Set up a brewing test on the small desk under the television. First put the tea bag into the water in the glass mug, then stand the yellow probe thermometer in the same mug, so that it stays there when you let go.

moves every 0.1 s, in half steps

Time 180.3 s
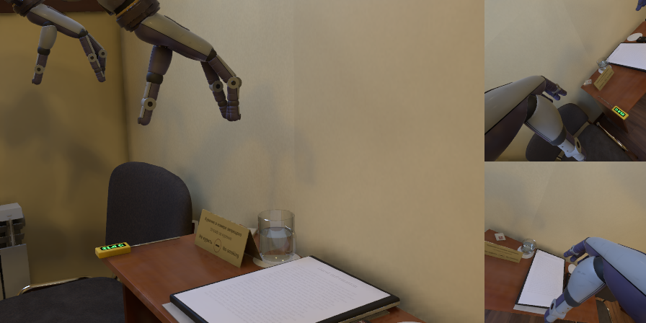C512 R478534473500600500596500527105t516488636i528615637m506616638r482616634 L409527564499600500404499473105t517512636i528385637m506384638r482384634

hold
Rm500498500
Rm500480500r501490502
Rm500458495r504459498
Rm500436476r506431479
Rm500441461r505431459
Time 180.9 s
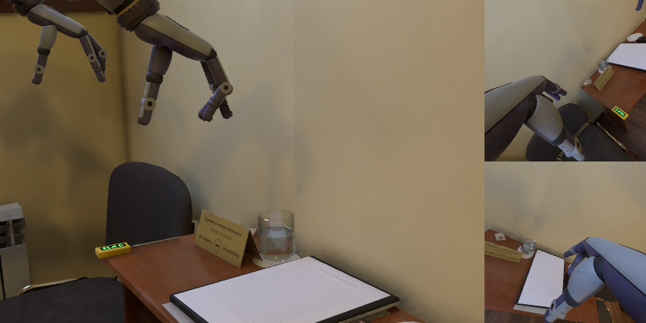C512 R478534473500600500596500527083t516488636i528615637m505561626r487561626 L409527564499600500404499473105t517512636i528385637m506384638r482384634

Rr503458464
Rr501483474
Rr500495488
Ri500499500r500497492
R502508510499500503500t500506501i499494501
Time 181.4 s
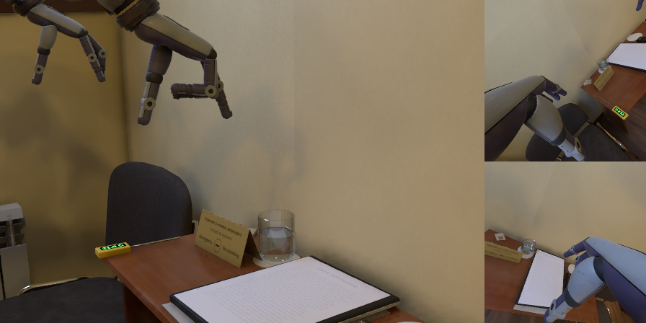C512 R478534473500600500596500527071t517488636i528614637m505537599r489531589 L409527564499600500404499473105t517512636i528385637m505384638r482384634

R506520526500500504500t500511501i499488501
R512538547499504509500t500513501i499486501
R518556566499512513500t500512500i499489500
R522566577499516513500t500510498i499490496
R522566582498518512500t500510493i499490490
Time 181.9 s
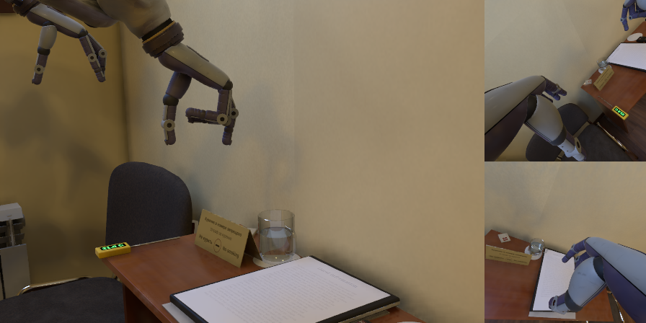C512 R482548489490599500598510518043t517507636i527595637m505537599r489531588 L409527564499600500404499473105t517512636i528385637m505384638r482384634

R520566583498520512500t500512484i499488481
R519566581497522510500t501514488i499490491m500500499
R520566578498522505500t500512497i499488497m500498496r500499496
R521566580499522503500t500499496i500499494m500500499r500501500
R518566579498524501500t500499498i500499498r500500499
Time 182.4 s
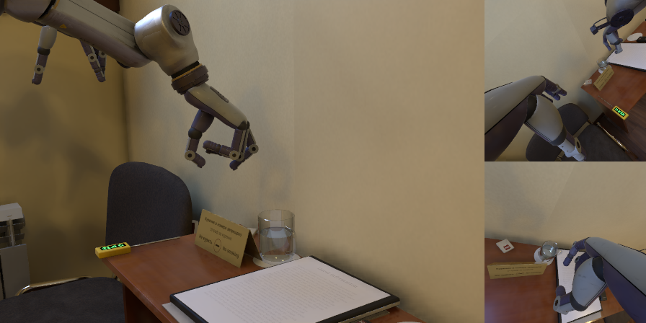C512 R488566511483598501598517497022t517520623i526581622m505536597r489531587 L409527564499600500404499473105t517512636i528385637m505384638r482384634

R517568581499526498500t501508496i500492496m500499497r500499497
R517566577500526496500t500501495i500501495m500500501r500500501
R517566577500526496500t500503499i500497497m500499499r500500499
R517564577502526493500t500493497i501507497m500501503r500501503
R516566578503526490500t500499499i500499499m500500501r500500501
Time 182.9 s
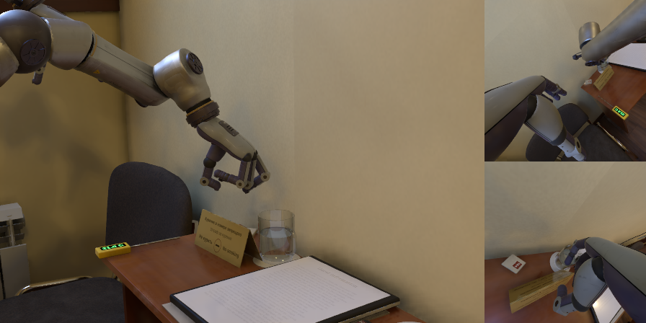C512 R493584533487599506595514472021t518521619i526581617m506536597r489531587 L409527564499600500404499473105t517512636i528385637m506384638r482384634

R515564576506526487500t500507497i499493496m500499496r500499496
R516564573507526486500t500499500i500500499m500500501r500500501
R514560568509526486500t500497499i501505499m500501502
R512558564509524486500
R510546552507516486500
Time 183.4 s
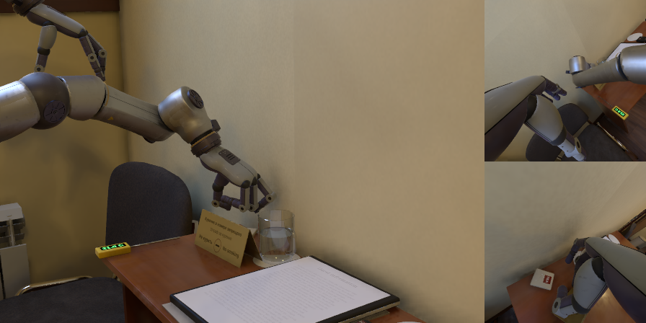C512 R497601552501599514587506451023t517520617i526583615m505536599r489530588 L409527564499600500404499473105t517512636i528385637m506384638r482384634

R505536535507510491500
R505520519
R503510507
R501502502499500498500
hold
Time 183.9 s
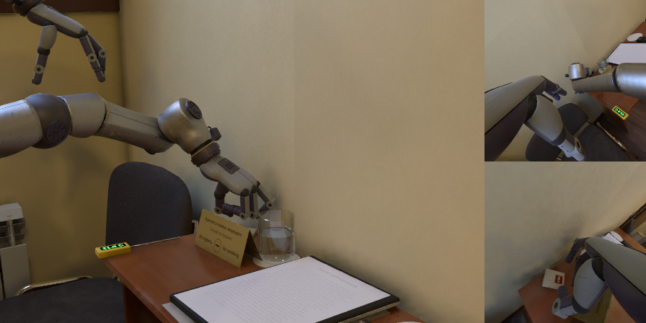C512 R498604556505599516585504448023t517520617i526584615m506536599r489530588 L409527564499600500404499473105t517512636i528385637m505384638r482384634

hold
R501508497
R500520496
R502528495
R502530495
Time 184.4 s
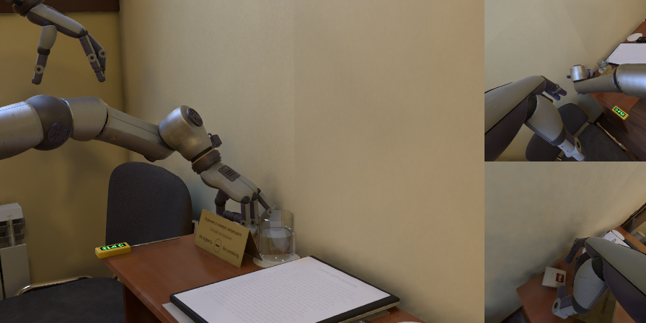C512 R498609555505599516585504448023t517520617i526584615m505536599r489530588 L409527564499600500404499473105t517512636i528385637m506384638r482384634

R500530496
R499528498
R500524500
R500518500
R500510500
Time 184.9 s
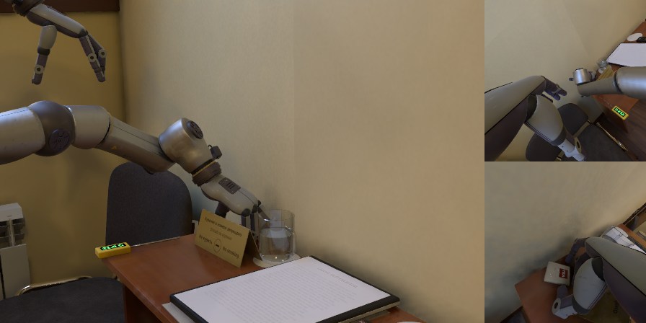C512 R498614555506598517585504448023t517520617i526584615m505536599r489530588 L409527564499600500404499473105t517512636i528385637m506384638r482384634

hold
hold
R500506500
R500502500t500503499i500497499
Rt500505498i500495499
hold
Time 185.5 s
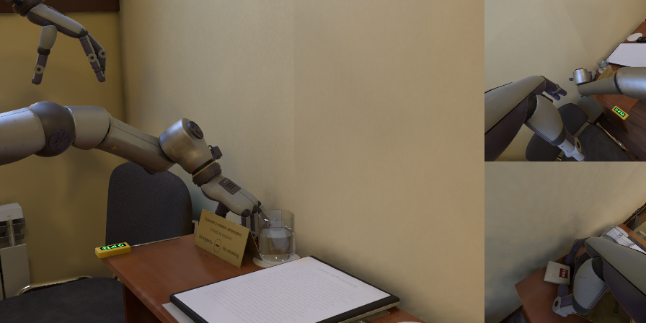C512 R498615555505599516585504448018t517523615i526580614m506536599r489530588 L409527564499600500404499473105t517512636i528385637m506384638r482384634

Rt500504498i500495500
Rt500504498i500495500
Rt500501500i500499500
Rt500502500i500498498m500499498r500500498
Rt500503500i500497498m500498495r500498495
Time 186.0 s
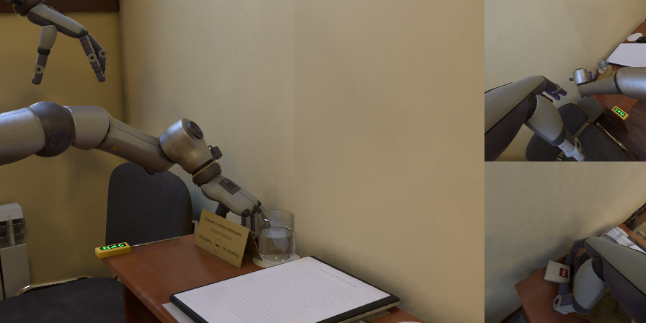C512 R498615555505599516585504448015t517525615i526578614m505536598r489530587 L409527564499600500404499473105t517512636i528385637m505384638r482384634

Rt500504499i500496498
Rm500498495r500499495
Rm500498495r500499495
Rm500498495r500499495
Rm500498495r500499495
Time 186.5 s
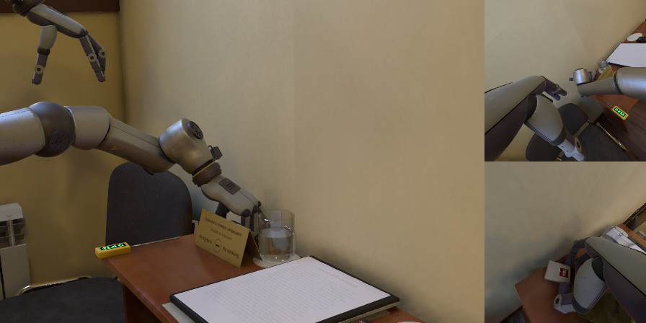C512 R498615555505599516585504448012t517526615i525576614m506533590r489528580 L409527564499600500404499473105t517512636i528385637m505384638r482384634

R500498500m500499495r500499495
R497488497m500499495r500500496
R491476495499498503500
R488460492497496503500m500500496r500501497
R486444486497494503500
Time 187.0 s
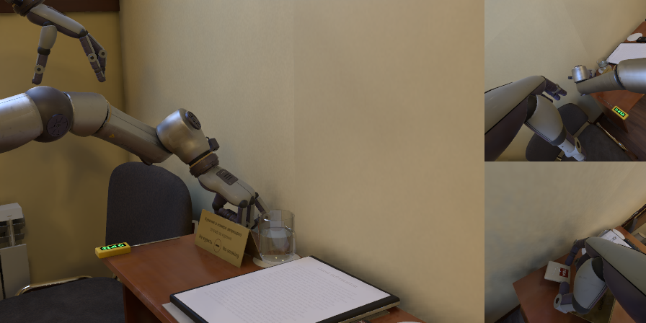C512 R496608553504599515586504450010t517527614i525576613m506532583r489528573 L409527564499600500404499473105t517512636i528385637m506384638r482384634

R484428481498490505500
R484422476500486506500
R489434478501478508500
R495452481504470511500
R499468486505466513500
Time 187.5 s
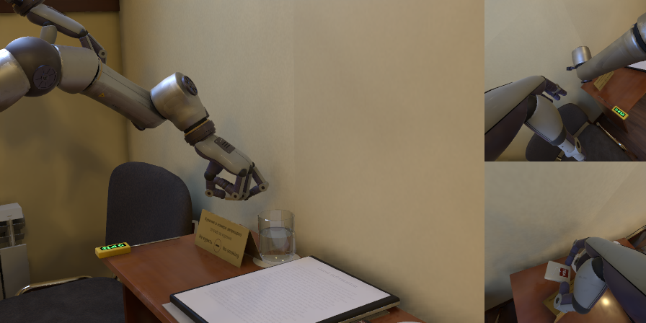C512 R493591548493598516594512469010t517527614i525576613m505532582r489529572 L409527564499600500404499473105t517512636i528385637m506384638r482384634

R501472487506466510500
R502474488507466508500
R503474486509464505500
R501474487509464501500
R503474486507464497500
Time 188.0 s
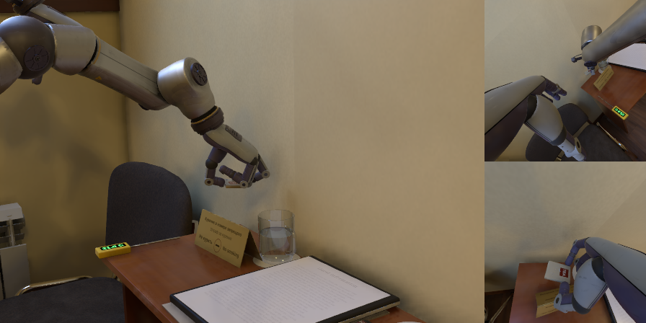C512 R493584544484597519599516503010t517527614i525576613m506532582r489529572 L409527564499600500404499473105t517512636i528385637m506384638r482384634

R503474486507464495500
R502474484509466494500
R502474484509466490500
R503476486507466486500
R503476481507468484500
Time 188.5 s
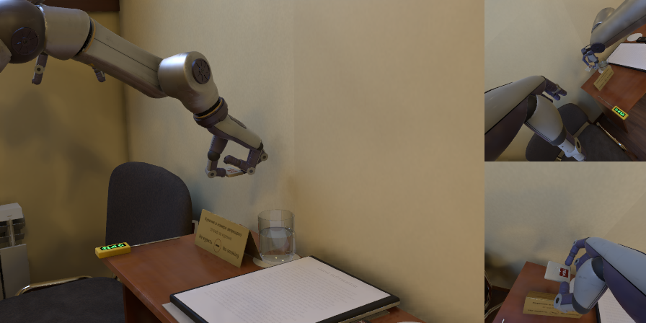C512 R494577541487597520593505535010t517527614i525576613m506532582r489529572 L409527564499600500404499473105t517512636i528385637m505384638r482384634

R505476481506470483500
R506474483507472480500
R505476481506472478500
R506478478503474475500
R507480480502476471500
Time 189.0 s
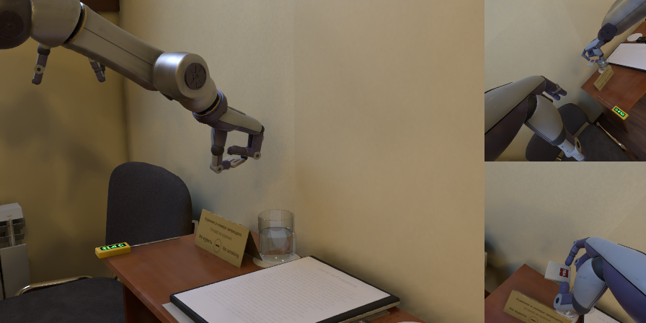C512 R496570535503597523580484558010t517527614i525576613m506532582r489529572 L409527564499600500404499473105t517512636i528385637m505384638r482384634

R509482479502480471500
R511482479499482470500
R512484480496484469500
R512486480494486468500
R514490481494488468500
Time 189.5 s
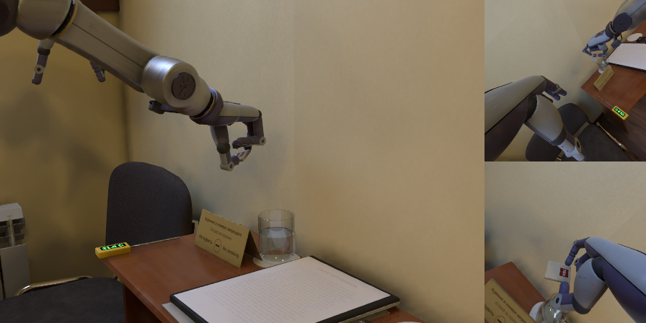C512 R500566529528593522562465570010t517527614i525576613m506532582r489529572 L409527564499600500404499473105t517512636i528385637m505384638r482384634

R516494481491490467500
R518498480487494467500
R519498482484496465500
R519502484482496466500
R520508486481498469500
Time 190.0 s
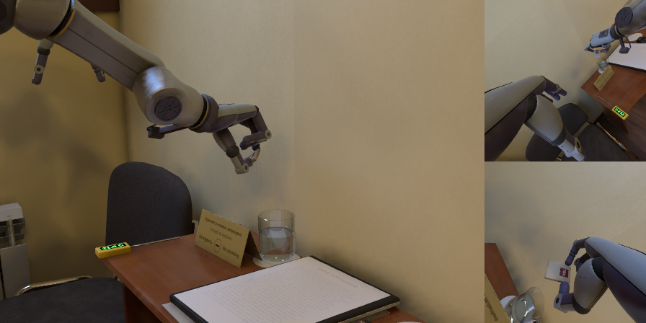C512 R506565525553584514547458578010t517527614i525576613m505532582r489529572 L409527564499600500404499473105t517512636i528385637m506384638r482384634

R521514487479500469500
R520518490476502473500
R519520493475502474500
R518522497475502474500
R516524498473504474500
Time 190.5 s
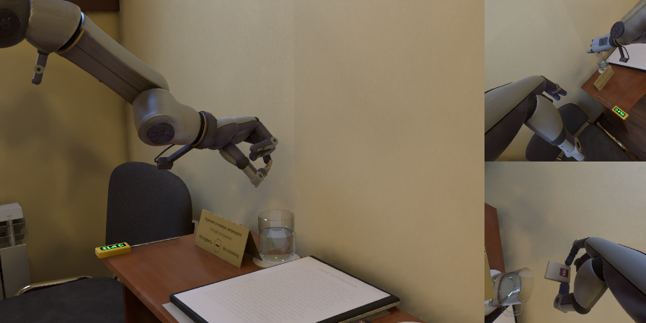C512 R512569521573568496537465586010t517527614i525576613m505532582r489529572 L409527564499600500404499473105t517512636i528385637m506384638r482384634

R513526501472506477500
R514530503471506481500
R515532505474506484500
R510528505480504488500
R507522506486502493500
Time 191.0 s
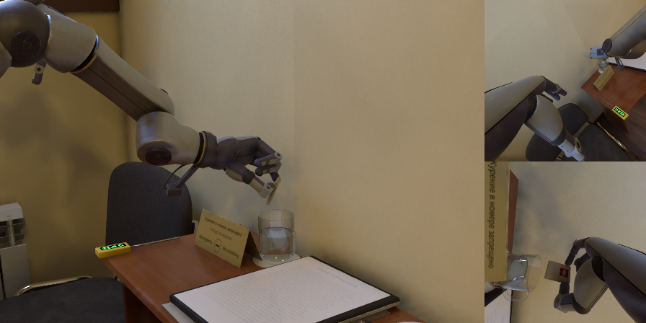C512 R517577521583551477537481591010t517527614i525576613m506532582r489529572 L409527564499600500404499473105t517512636i528385637m506384638r482384634

R505512502
R501504502497500499500
R500500500t500503498i500498500
hold
R500500500499502498500
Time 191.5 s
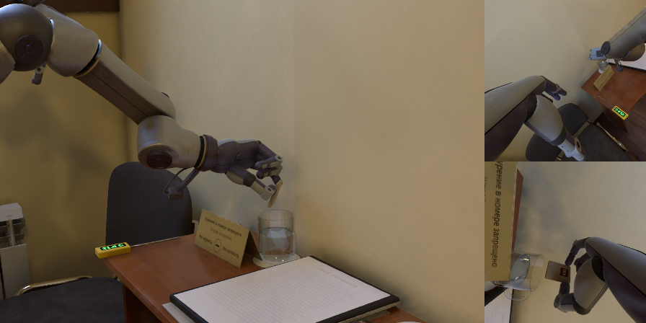C512 R517577521583550476537482591010t517527614i525576614m505532582r489529572 L409527564499600500404499473105t517512636i528385637m505384638r482384634

R500496500493506492500
R497496499488512485500t501503499i500496499
R497508499491510488500
R500524500t501502499i500497499
R502532499t500500501i500499501m500504517r500502516
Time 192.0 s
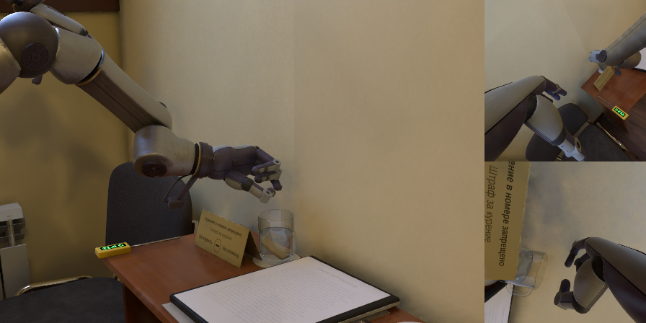C512 R517580521585542468542485590004t518531612i525572613m505532582r489529573 L409527564499600500404499473105t517512636i528385637m506384638r482384634

R500534500t500503500i500496501
R500532500t499503501
R500524500t500504500i500495500m500502504
R500510500t500503500i500495500
Ri500495500
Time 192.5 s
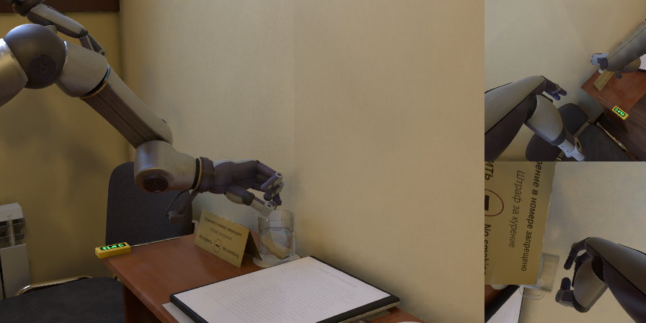C512 R517586521585542467542485590000t517534613i525567614m506536599r489530588 L409527564499600500404499473105t517512636i528385637m505384638r482384634

Rt500502500i500495500
R500500500t500502500i500495500
Rt500503500i500495500
Rt500503500i500495500
Rt500504500i500495500
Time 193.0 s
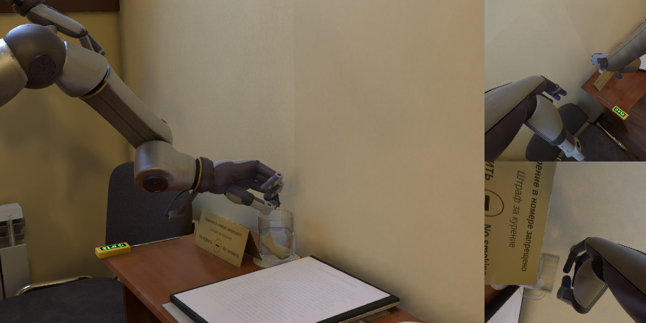C512 R517586521585542468542485590000t517539613i524558614m505536599r489530588 L409527564499600500404499473105t517512636i528385637m505384638r482384634

Rt500504500
R492498501500498500500t500495500i501510500
R480492504499496503500t500489500i502517500
R462492507498490505500t500485503i502519500
R443498508497484510500t500485504i502518501
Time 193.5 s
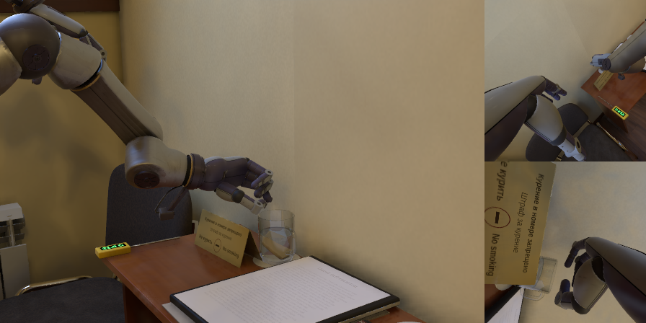C512 R511585522585544472537487592010t517529615i525574614m505536599r489530588 L409527564499600500404499473105t517512636i528385637m506384638r482384634

R431506510500478515500t500489503
R423508513500474517500
R417510513501472519500
R415514512502470521500
R416516511502472521500
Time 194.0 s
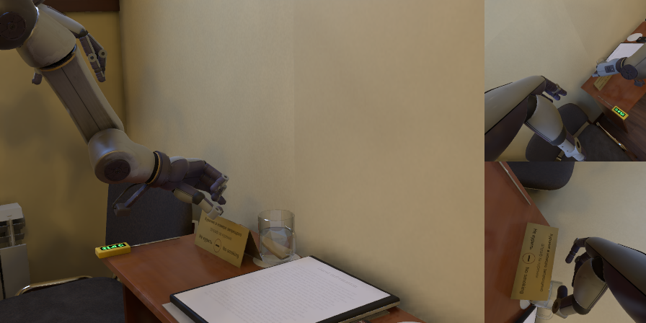C512 R488588527581558494514491599023t517520617i526583615m505536599r489530588 L409527564499600500404499473105t517512636i528385637m505384638r482384634

R417516513502474523500
R417516513502474523500
R415518514501474523500
R416518516499474524500
R416520516499476524500
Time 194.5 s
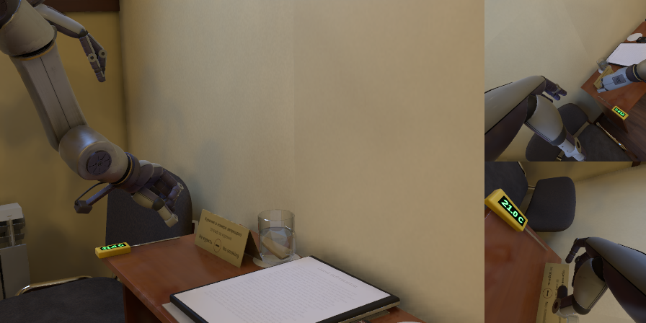C512 R465594532567573512492491599023t517520617i526583615m506536599r489530588 L409527564499600500404499473105t517512636i528385637m506384638r482384634

R415522514497476525500
R416522516495476526500
R417522518494476524500
R422524516494478522500
R436522512494482517500
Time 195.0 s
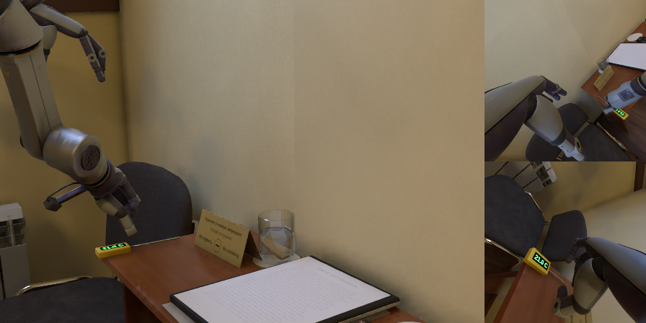C512 R442600536547586520473493596023t517520617i526583615m505536599r489530588 L409527564499600500404499473105t517512636i528385637m506384638r482384634

R455518511495488510500
R472512507498494505500
R488506503
R498502501499498503500
hold
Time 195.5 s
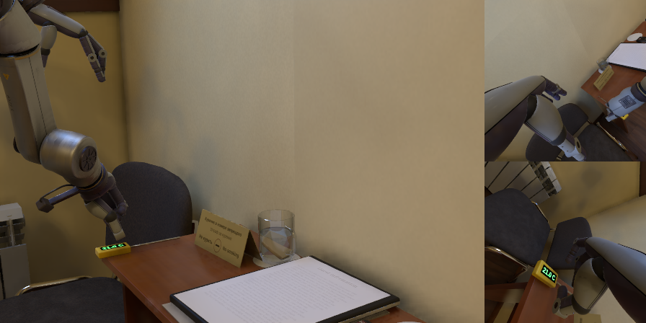C512 R437602537542588520469494595023t517520617i526583615m506536599r489530588 L409527564499600500404499473105t517512636i528385637m505384638r482384634

hold
hold
R500514500
R500528500
R500532500
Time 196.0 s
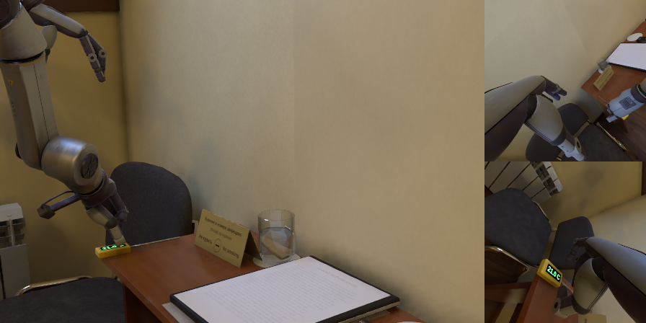C512 R437606537542589520469493595023t517520617i526583615m505536599r489530588 L409527564499600500404499473105t517512636i528385637m506384638r482384634

R500530500
R498530501
R500528500
R500522500
R500516500
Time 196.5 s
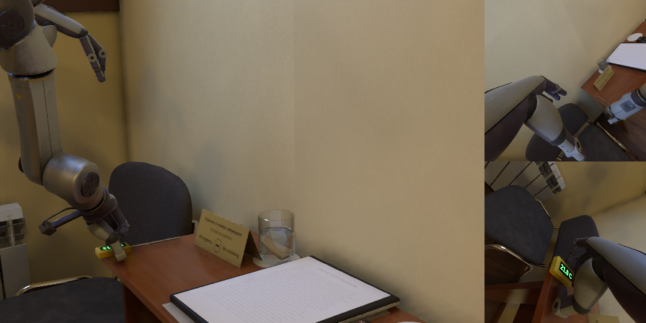C512 R436613538542588520469493595023t517520617i526583615m505536599r489530588 L409527564499600500404499473105t517512636i528385637m505384638r482384634

hold
hold
hold
Rt501504498i500495499
R500502500
Rt501504498
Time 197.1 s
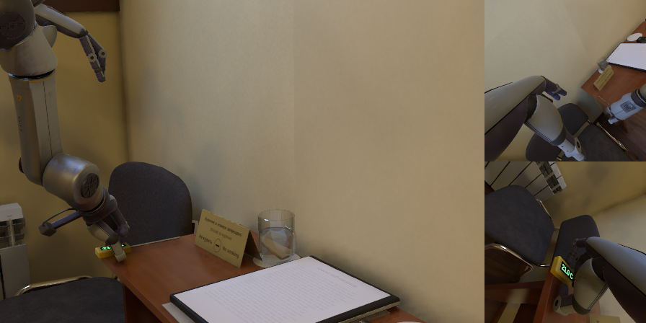C512 R436614537542588520469494595017t517524615i526579614m505536599r489530588 L409527564499600500404499473105t517512636i528385637m506384638r482384634

Rt500504498i499495500
Rt500504498i500495500
Rt500504499i500495500
Rt500505500i500495500
Rt500501500i500499500
R500498500t501503499i500497498m500499498r500500498
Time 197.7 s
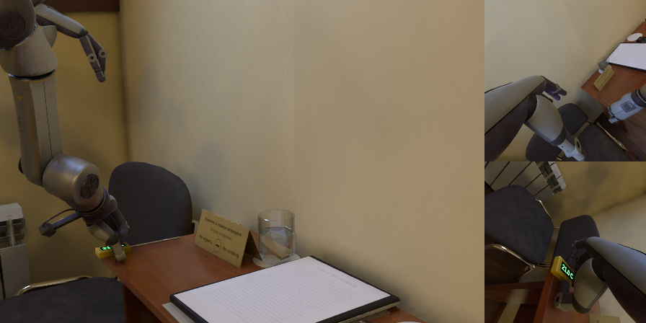C512 R436614537542588520469493595010t517529614i525574615m505536599r489530588 L409527564499600500404499473105t517512636i528385637m505384638r482384634

R500488500502500499500t501506497i500493495m500498495r500498495
R502474499503500497500t501509496i499490494m500498495
R504458499506504498500m500498495r500499495
R506446498510506503500t500510496i499491496m500498495r500499495
R510442498515512511500t501510497m500498495r500499495
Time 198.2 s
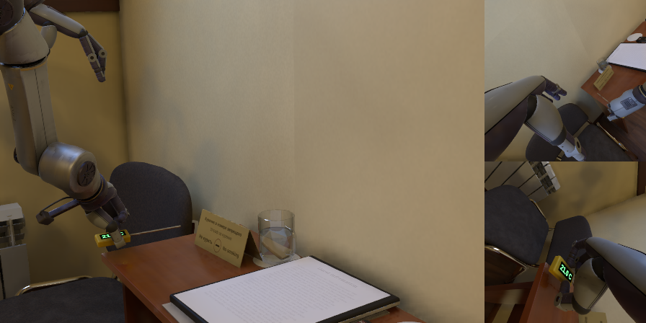C512 R437605537543587523471489595007t517529613i525572613m506533592r489529582 L409527564499600500404499473105t517512636i528385637m505384638r482384634

R516442496516516519500m500498495r500499495
R520446496518518523500m500499495r500499495
R524448495518520525500t501510496i499492497m500499495r500499495
R528448493518520525500m500499495r500500495
R528450495517518526500m500499495r500500496
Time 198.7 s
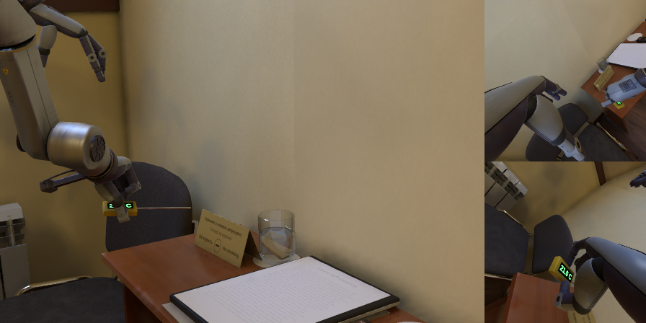C512 R442590536529590531492470595006t516529614i525572613m506531584r489527574 L409527564499600500404499473105t517512636i528385637m506384638r482384634

R533452496517518526500
R536454492517520526500t502510495m500501497r500500498
R539454491517520528500
R542456492515518528500
R546458492515518528500
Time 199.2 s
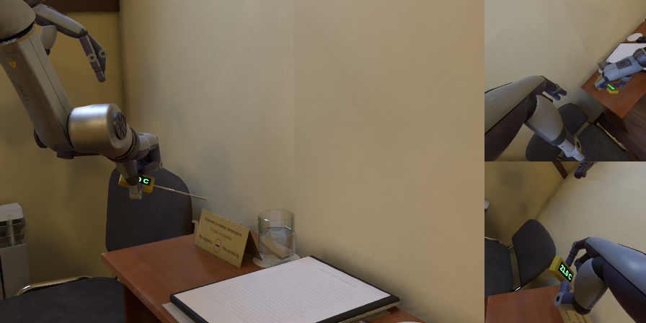C512 R450578535514590541516458589006t517529614i525572614m505532580r489527571 L409527564499600500404499473105t517512636i528385637m506384638r482384634

R546460492515518528500
R549462489514518529500
R554464489513518527500
R558466490513518527500
R558466490512516530500
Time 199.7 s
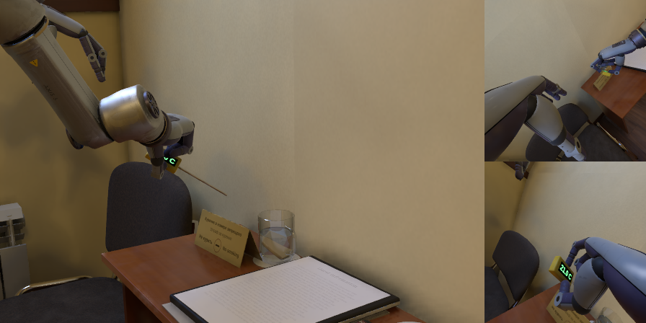C512 R465567532497585552544455577006t517529614i525572614m506532579r489527571 L409527564499600500404499473105t517512636i528385637m506384638r482384634

R560470489510518531500
R564472488509518529500
R566474487508518527500
R568476486509520529500
R568480488507520529500
